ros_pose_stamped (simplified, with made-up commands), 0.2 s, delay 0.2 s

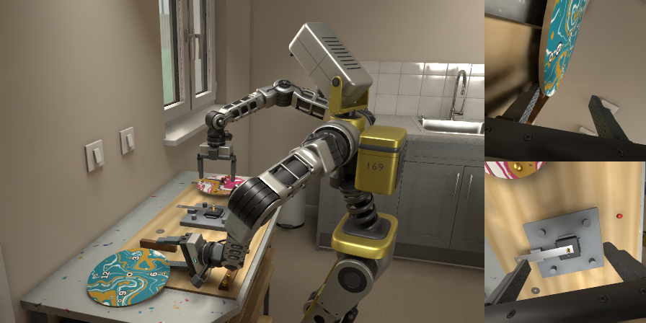R 487 22 161, 0 0 -100, -97 -23 0, 110. L 421 407 65, 98 12 -18, 14 24 96, 74. Base. Camera -228 1180 651, 45 -84 -30, -88 -47 1
right_pose: {position: {x: 0.4874, y: 0.0219, z: 0.1612}, orientation: {x: 0.785, y: -0.620, z: 0.000, w: 0.003}}
right_gripper: {position: 0.1100}
left_pose: {position: {x: 0.4211, y: 0.4068, z: 0.0653}, orientation: {x: 0.442, y: 0.627, z: 0.432, w: 0.475}}
left_gripper: {position: 0.0743}
base: {forward: 0.0000, left: 0.0000, turn_left: 0.000}

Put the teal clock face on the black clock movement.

right_pose: {position: {x: 0.4874, y: 0.0218, z: 0.1613}, orientation: {x: 0.785, y: -0.620, z: 0.000, w: 0.003}}
left_pose: {position: {x: 0.4285, y: 0.4075, z: 0.0637}, orientation: {x: 0.443, y: 0.626, z: 0.430, w: 0.475}}
base: {forward: 0.0000, left: -0.0001, turn_left: 0.000}
